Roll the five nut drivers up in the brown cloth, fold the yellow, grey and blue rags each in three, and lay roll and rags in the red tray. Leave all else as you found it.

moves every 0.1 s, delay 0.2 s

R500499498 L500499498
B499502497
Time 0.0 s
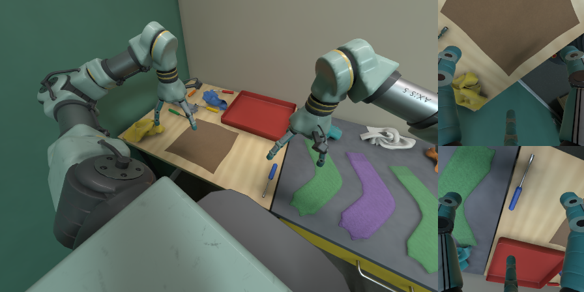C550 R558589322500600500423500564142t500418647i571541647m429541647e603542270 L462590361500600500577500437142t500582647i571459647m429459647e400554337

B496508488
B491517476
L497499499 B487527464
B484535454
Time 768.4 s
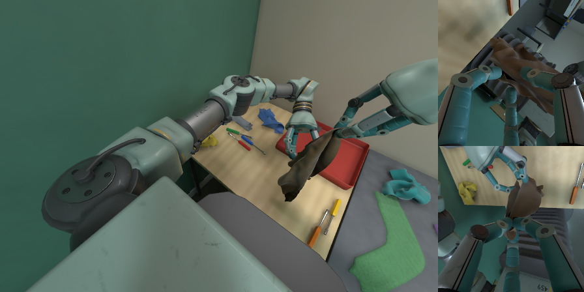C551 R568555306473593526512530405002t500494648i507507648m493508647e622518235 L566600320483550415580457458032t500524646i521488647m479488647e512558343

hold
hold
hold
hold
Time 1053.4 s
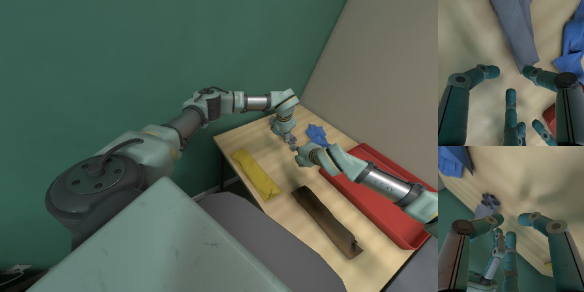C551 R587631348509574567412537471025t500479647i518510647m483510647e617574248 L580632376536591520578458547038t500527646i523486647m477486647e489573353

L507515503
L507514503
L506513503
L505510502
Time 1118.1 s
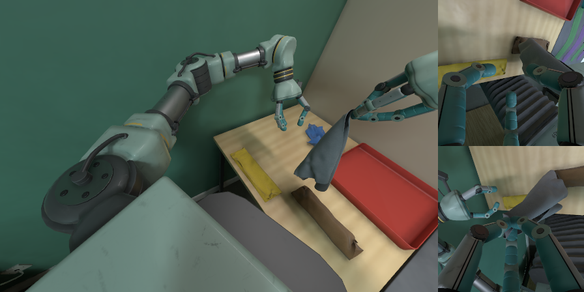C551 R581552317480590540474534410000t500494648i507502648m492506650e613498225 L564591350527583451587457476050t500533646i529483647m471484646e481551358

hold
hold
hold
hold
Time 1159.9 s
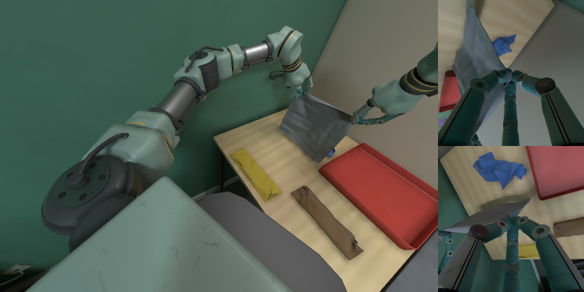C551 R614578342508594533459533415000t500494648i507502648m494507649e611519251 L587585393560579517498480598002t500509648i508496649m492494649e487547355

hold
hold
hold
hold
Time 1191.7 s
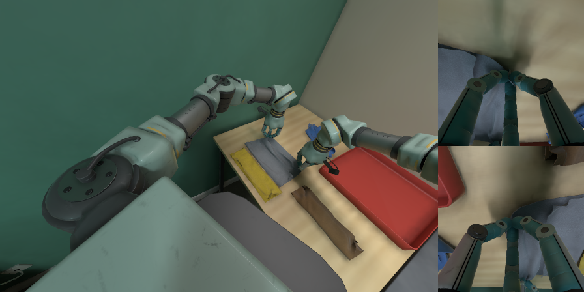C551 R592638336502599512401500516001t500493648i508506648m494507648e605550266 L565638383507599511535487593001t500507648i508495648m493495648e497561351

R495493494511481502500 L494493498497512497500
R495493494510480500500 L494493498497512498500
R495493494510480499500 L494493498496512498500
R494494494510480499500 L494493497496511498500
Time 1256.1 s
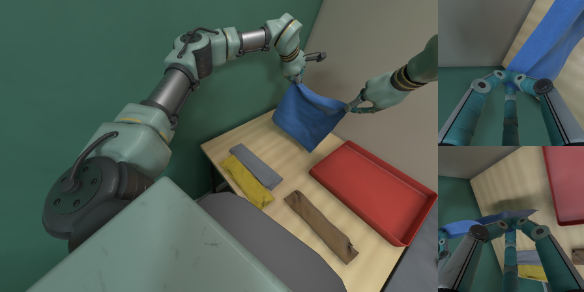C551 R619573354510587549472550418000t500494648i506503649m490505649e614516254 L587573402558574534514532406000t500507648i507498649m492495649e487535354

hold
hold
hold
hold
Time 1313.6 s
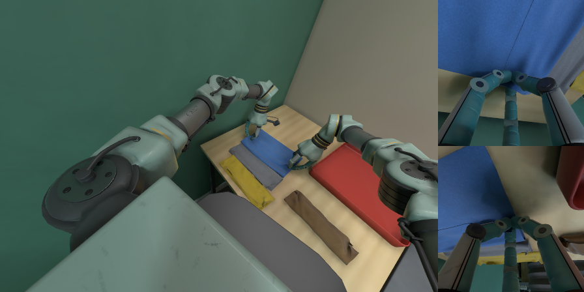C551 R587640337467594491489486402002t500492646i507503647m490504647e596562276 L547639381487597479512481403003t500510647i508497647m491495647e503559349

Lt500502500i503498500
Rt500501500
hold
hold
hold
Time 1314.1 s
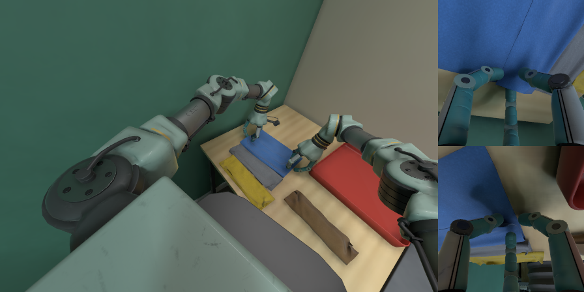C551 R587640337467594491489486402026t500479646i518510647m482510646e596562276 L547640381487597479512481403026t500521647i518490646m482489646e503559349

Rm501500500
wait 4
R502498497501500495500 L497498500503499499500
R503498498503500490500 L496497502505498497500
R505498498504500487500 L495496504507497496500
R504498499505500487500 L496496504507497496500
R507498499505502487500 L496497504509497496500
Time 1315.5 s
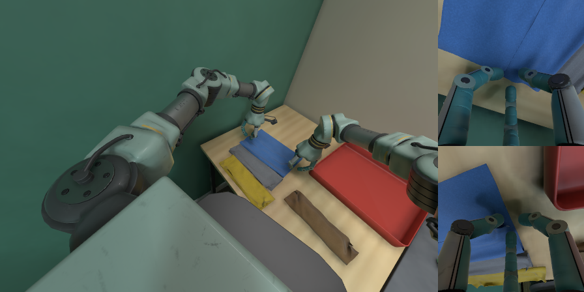C551 R592640338490599499484497401025t500479646i518510647m483510646e601554274 L545639384495600493516494402026t500521647i518490646m482489646e492556354

R510497501506507489500 L499497504512493496500
R508497501505508491500 L500495503509488496500
R505496502504510495500 L503494502506484496500
R503495503503512497500 L505492502503479497500
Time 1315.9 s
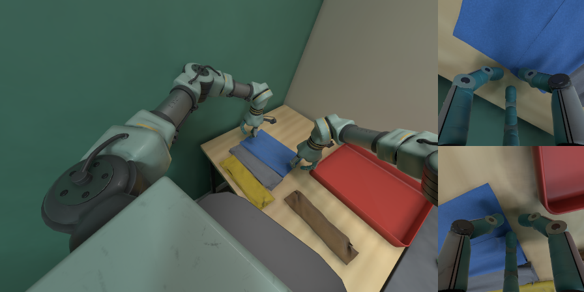C551 R596640340505600506476507403025t500479646i517511647m483510646e602549273 L545639387499600508524508403026t500521647i518490646m482489646e486553355

R501495503502512499500e492499505 L506492501501478497500
R501495503502512499500 L506492501501477497500
R500494503502512499500 L506493501501477497500
R500494503502512499500 L506492501501477496500
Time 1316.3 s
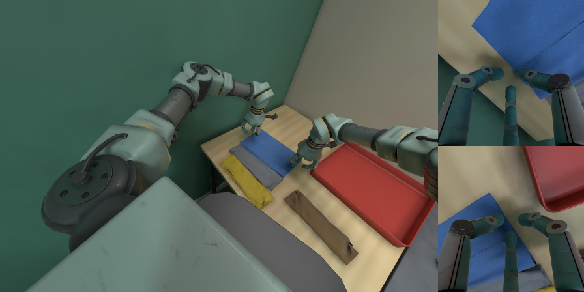C551 R597639341509599508463511408025t500479646i518510647m483510646e601547274 L547636388500599511548510413026t500521647i518490646m482489646e485553356

R500494503502512499500 L507492500500478496500
R501495502502512500500 L506493500500478497500
R501494502502513499500 L507493500501478497500
R501494502502513499500 L506493500501477497500
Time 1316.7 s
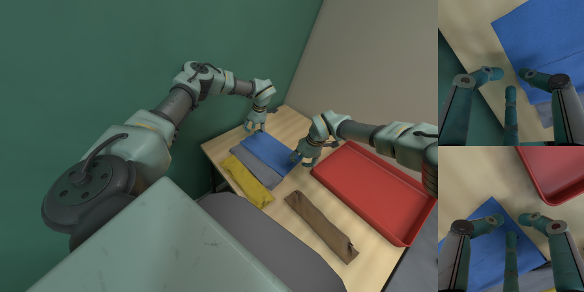C551 R597637343512599509450514415025t500479646i518510647m483510646e599545275 L549634389501599512571508430026t500521647i518490646m482489646e486552355

R500494502502512499500 L506492500501477496500
R500495502502511500500e498509502 L505494501501477497500
R500496502502511500500 L505496501501477497500
R501497501502511501500 L505497500501478497500
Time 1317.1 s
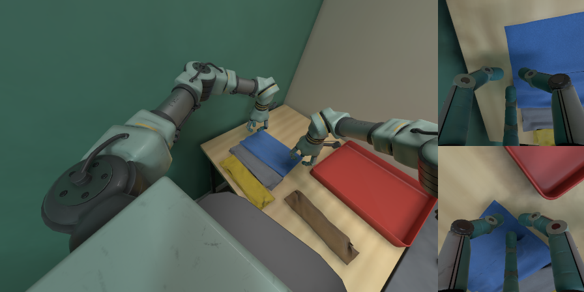C551 R598635345514599509437516424025t500479646i518510647m483510646e598545276 L551632390502599513588505453026t500521647i518490646m482489646e488552355

R502497501503510500500 L506498500500478496500
R501497500503510500500 L505498500500478496500
R501497500503510500500 L505498500500477496500
R501497500502511501500 L504498500501477496500
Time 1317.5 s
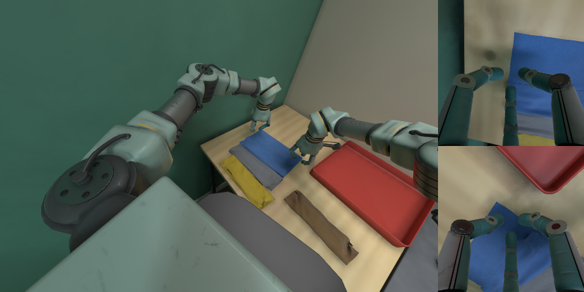C551 R598635346515598510428518433025t500479646i518510647m483510646e598547276 L554632391502599514598501480026t500521647i518490646m482489646e490553354

R501496501502511501500 L505498501501477496500
R501497501502510501500 L505498501500478497500
R501497501502510500500 L505498500500478497500
R502497500502510500500 L505498500500477496500
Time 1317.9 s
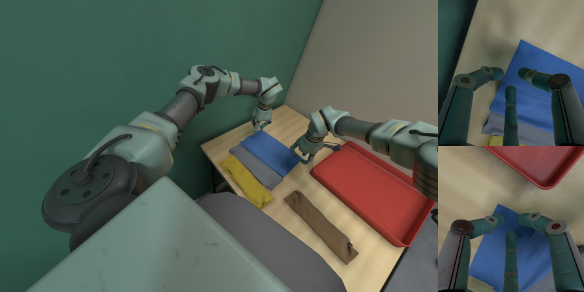C551 R598634347515598511419519444025t500479646i518510647m483510646e598547276 L555632392503599515600496509026t500521647i518490646m482489646e491554354

R501496500502511500500 L505498500501477496500
R501496500502510501500 L505497501501477496500
R501496501503510501500 L505497500501478497500
R502497501503510501500 L505498500500478497500
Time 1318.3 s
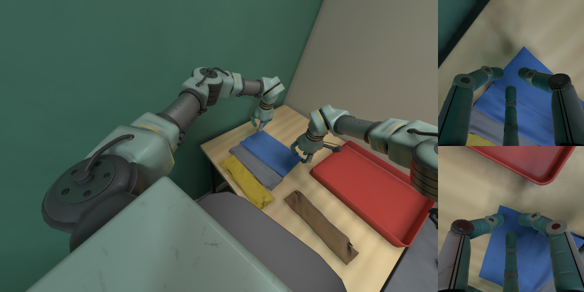C551 R599634348517598511413520456025t500479646i518510647m483510646e597547276 L557632393502599516593492536026t500521647i518490646m482489646e493555353

R502497501502511500500 L505499500500478496500
R501498500501510500500 L504499500500477496500
R500499500501510500500 L503499500500477496500
R499499499501509501500 L503500500500477496500
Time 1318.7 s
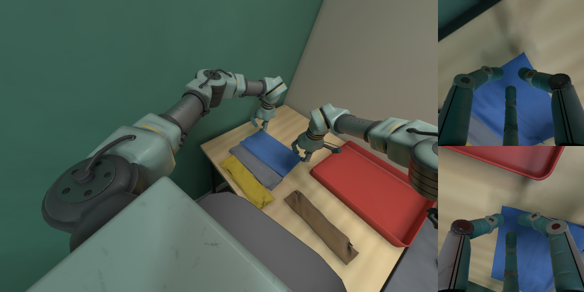C551 R600633349517598511407520468025t500479646i518510647m483510646e596547277 L559632394502599517579488561026t500521647i518490646m482489646e496556352

R500499499501509501500 L503500500500478496500
R500499499501509501500 L504500499501478495500
R500499500501510500500 L503499499501478495500
R500499500501510500500 L503500499500478495500
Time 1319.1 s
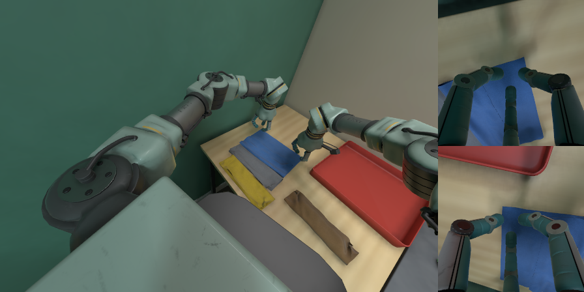C551 R600633349518598510404519479025t500479646i518510647m483510646e595548277 L560632394502598517558485580026t500521647i518490646m482489646e498557352

R500499500501510500500 L502500500500477496500
R500499499501509500500 L503501500500477496500
R500499499501509500500 L503500500500478496500
R500498499501508500500 L503500500500480496500
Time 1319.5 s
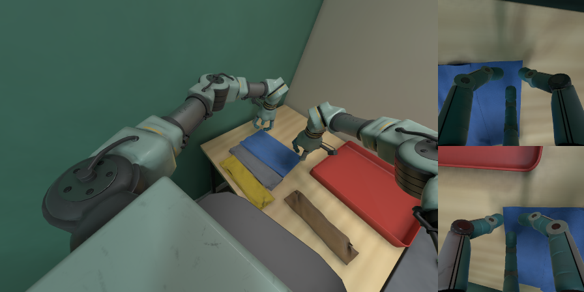C551 R600633350518598509402519491025t500479646i518510647m483510646e593549278 L562633395503598518532482593026t500521647i518490646m482489646e499559351

R500499499501507501500 L502499499500483497500
R500498499501505500500 L501499498500489498500
hold
hold
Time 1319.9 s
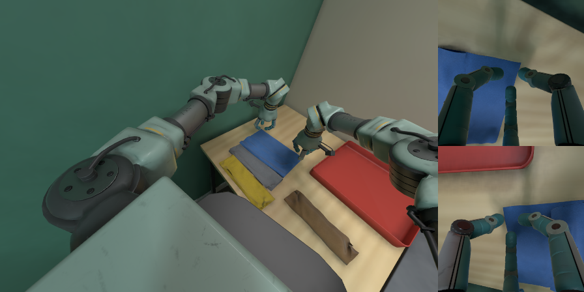C551 R600633350519598508402519501025t500479646i518510647m483510646e592549279 L563633395503598519508481598026t500521647i518490646m482489646e500560350

hold
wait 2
R500498497e499506500 L500497498e504506498
Re500507500 Le503507498
Re501508500 Le502509499
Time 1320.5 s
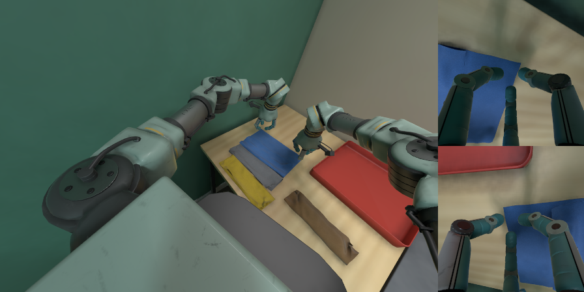C551 R600633351519598508402519502025t500479646i518510647m483510646e592550279 L563633395503598519505481598026t500521647i518490646m482489646e500560350

Re500508500 Le502508499
Re500510500 Le503509500
Re500510500 Le503510500
Re499510500 Le503509500
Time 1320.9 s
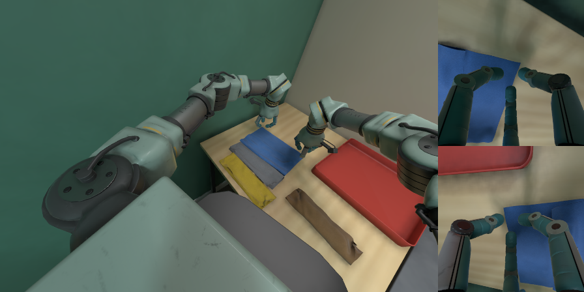C551 R601633348519598508402519503025t500479646i518510647m483510646e594550276 L564633393503598519506481598026t500521647i518490646m482489646e501562349

R499497498e499510500 Le503510500
Re498511500 Le503510499
Re498512500 Le503510499
Re497512500 L499498498e503511499
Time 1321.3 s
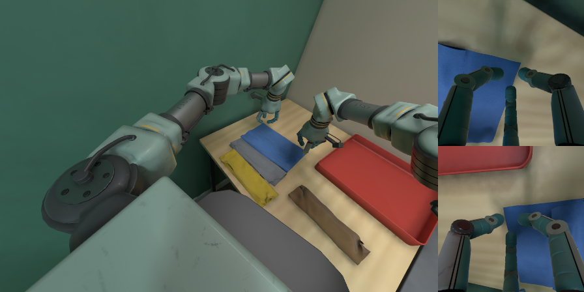C551 R598628348519598508402519503025t500479646i518510647m483510646e592547276 L562628393503598519506481598026t500521647i518490646m482489646e497560349

Re498513499 Le504512499
Re498513499 Le504511498
R500499498e497514500 Le505511497
R500499498e497512500 Le505509498
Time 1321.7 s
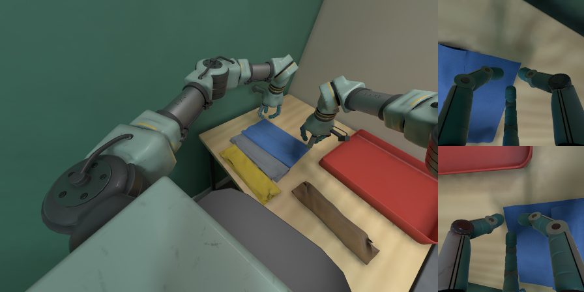C550 R595614352520598508402519503025t500479646i518510647m483510646e588536279 L558614398503598519506481598026t500521647i518490646m482489646e493549355

Re497510501 L500499498e506508497
Re497507501 Le505504498
hold
hold
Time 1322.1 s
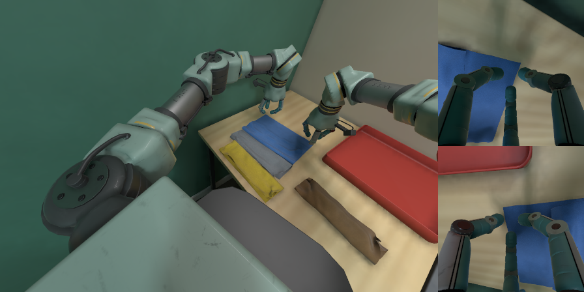C550 R597608351519598508402519503025t500479646i518510647m483510646e590533278 L561608397503598519506481598026t500521647i518490646m482489646e496546353

hold
hold
R501502498500500501500t500497500i502501500m497501500 L500501499t500503500i502499500m498499500
R501503499499500502500t500492500i507504500m492504500 L500503499499500500500t500508500i507496500m493496500
R502505499498500502500t500492500 L500505500498500500500
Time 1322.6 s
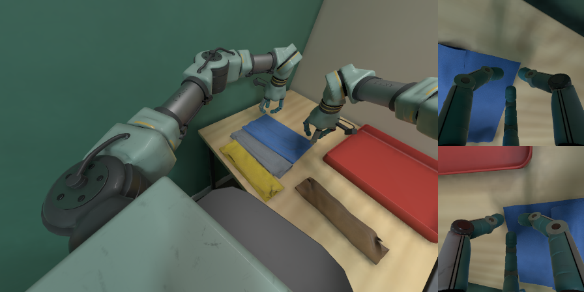C551 R593606351519598508402519503025t500479646i518510647m483510646e586531277 L557606396503598519506481598026t500521647i518490646m482489646e492544353

R502505500497500502500 L500506500497499501500
R502506500497500502500 L500506501497499501500
R502506500498500502500 L500505501
R503506499498500502500 L500505501498500500500
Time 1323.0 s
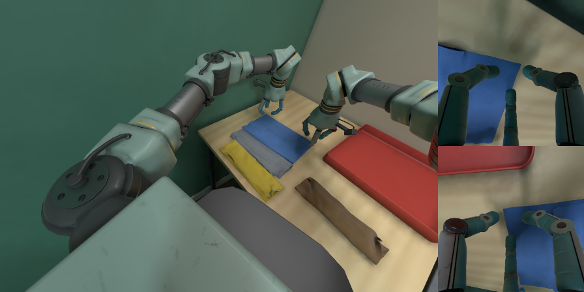C551 R594608351517598506402517503040t500472646i524514647m476514646e585534278 L557608396503599517506483598040t500528647i524486646m476486646e493545352

R502506499498501502500 L500504500498500500500
R501506499 L500505499
R501505499499500501500 L500506499499500501500
R500506497 L500506498
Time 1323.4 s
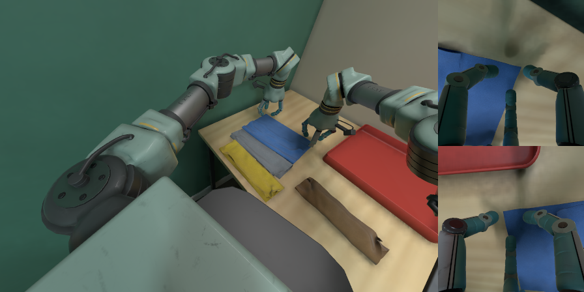C551 R595610352514599503401514502042t500471646i525514647m475514646e582538280 L557610397502599513505487599042t500529647i525486646m475485647e496547351

R500506497 L500506498
R500506497 L499505498
R500506497 L499505498
R499505497 L499504498
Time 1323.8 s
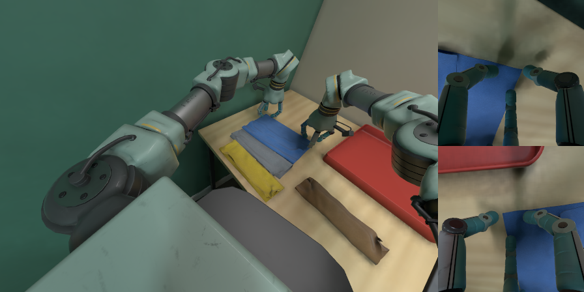C551 R595613352513599502401513502042t500471646i525514647m475514646e580541281 L557613397501599512505488599042t500529647i525486646m475485647e498548350

R499504496 L499504498
hold
R500503497
Ri502502501
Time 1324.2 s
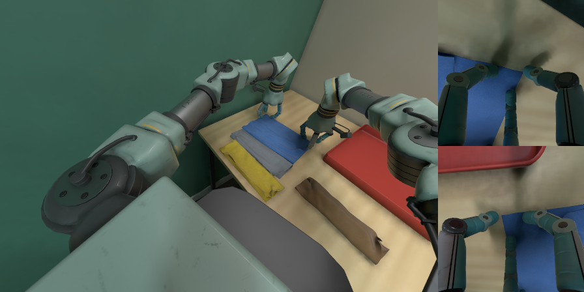C551 R595614352514599502401514502041t500471646i524514646m475514646e580543282 L557615398501599512505488599041t500529647i525486646m475486646e499550350

Li501499501
Rm500501501 Lm499500501
hold
Ri503503502
Rt500504500i499500501m503499500 Lt500496500i497501501m503502500
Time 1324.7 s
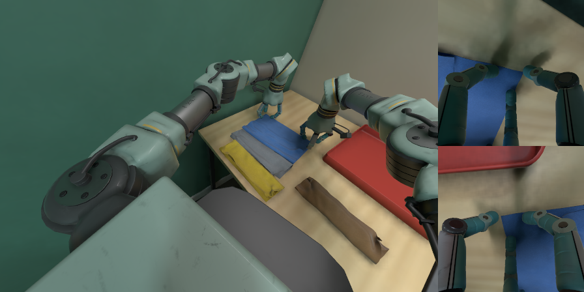C551 R595615353513599502401513502041t500471646i524513646m475514646e580543282 L557615398501599512505488599041t500529647i525486646m475486647e499550350

Rt500505500i497499501m504498500 L500502497t500495500i496502500m504502500
R499503498m504498500 Lt500495500m504502500
R498503498t500505500i497499501m504498500 L500502496t500495500i496502500m504502500
R498503498t500505500i497499501m504498500 L499502496t500495500i496502500m504502500
R498502497t500505500i497499501m504498500 L499502496500500500500t500495500m504502500
R498502497t500505500i496499501m504498500 Lt500495500i497501501m504501500
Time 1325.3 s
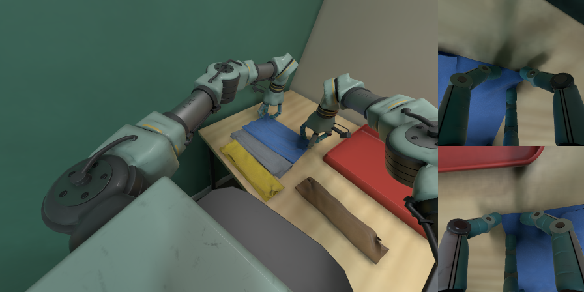C551 R595615353513599502401513502033t500476646i521511646m478512646e580543282 L558615398501599512505488599032t500523647i521488646m478488646e499550350

R498502497t500505500i496499501m505498500 L499501497t500495500i497501501m505501500
R498502498t500505500i496499501 L498501496t500495500i497501501m505501500
R497502498t500505500i496499500m505499500 Lt500495500i496502500m505502500
Rt500505500i495499500m506498500 L498502497t500495500i496502500m505502500
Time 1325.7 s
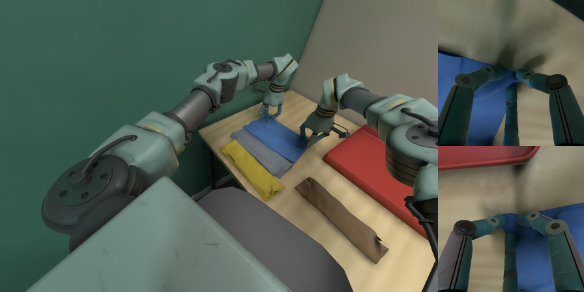C551 R594615353513599502401513502023t500483646i517508646m480510647e580543282 L558615397502599512505488599023t500517647i517491646m481490647e498550350

R497502497t500505500i496499500 L499501497t500495500i496502500m505502500
Rt500505500i496499501m506499500 L499501496t500495500i496502500m505502500
R498502496t500505500i496498500m501502499 Lt500495500i495502500m501499500
R498502496t500505500i496498500 L498501497t500494500i495502500
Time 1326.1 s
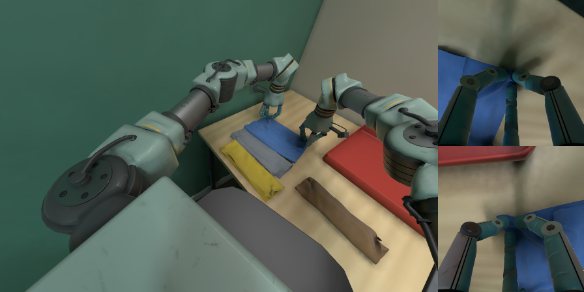C551 R593615353514599502401513502013t500489647i512506646m483508647e579543282 L558615396502599512505488599013t500511647i513493647m484492647e497550351

R498502497t500505500i496498500 L498501497t500494500i495502500
R498501497t500505500i496498500 L499501496t500494500i495503500m500499500
R497501497t500506499i496498500 Lt500495499i495503500
R497501498t500505499i495498500m499501501 L500500496i494503499
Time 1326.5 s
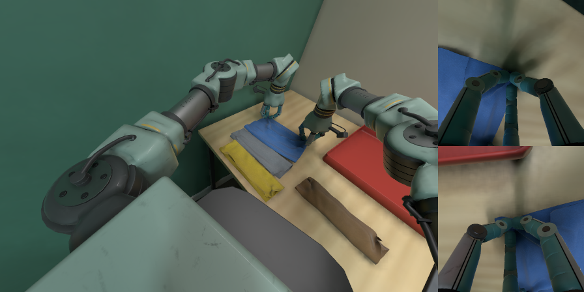C551 R593615353514599502401514502006t500494647i508504646m483509646e579543283 L558615395502599512505488599005t500505647i508495647m485492647e497549351

Li493504499
Ri494497499 Li496503498m502501500
Ri493497499 Lt500491495i491505494m507504497
Rt500508496i494497496m504498498 Lt500487493i486508490m511506494
